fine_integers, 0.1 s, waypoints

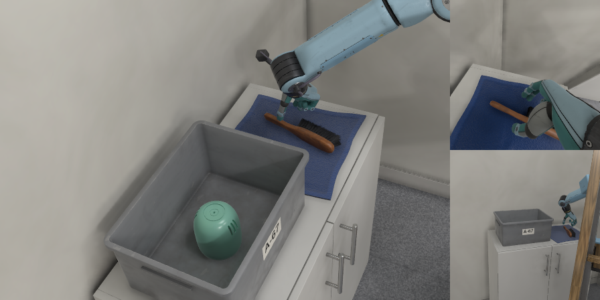R 714 469 75, 16 28 -95, 49 -86 -17, 60, tips 15 9 125, 24 84 125, 6 84 125, -10 40 66, -21 39 60. Camera -362 855 1099, 69 -12 -71, -29 -95 -11
71423,46854,7496,-28001,-7050,-3270,5978,1515,928,12457,2353,8388,12533,600,8425,12531,-971,4032,6648,-2104,3924,5993

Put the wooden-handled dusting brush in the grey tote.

71306,47078,6501,-28013,-7220,-3233,5172,1515,1383,12457,2353,7938,12533,600,7975,12531,-979,4002,6600,-2046,3882,5987
